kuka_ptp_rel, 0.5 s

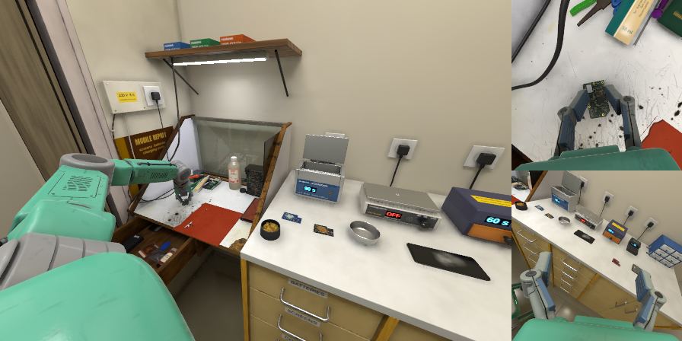R joints 163 -17 -52 133 90 -92 40, 412 -330 423, 68 62 -40, 71 -69 15, 116. L joints 137 90 19 66 -102 -52 58, 343 905 15, 13 39 -91, 95 -30 0, 29. Torso joints 261. Base. Head 49 24. Camera 101 73 538, 60 69 -42, 76 -66 0

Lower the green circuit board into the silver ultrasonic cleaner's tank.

R: PTP_REL {A1 -0.07, A2 0.23, A3 -0.10, A4 -0.06, A5 -0.10, A6 -0.04, A7 -0.13}
L: PTP_REL {A1 4.55, A2 10.18, A3 16.95, A4 8.17, A5 -15.09, A6 -17.22, A7 -2.28}
L: GRIP(27.4)
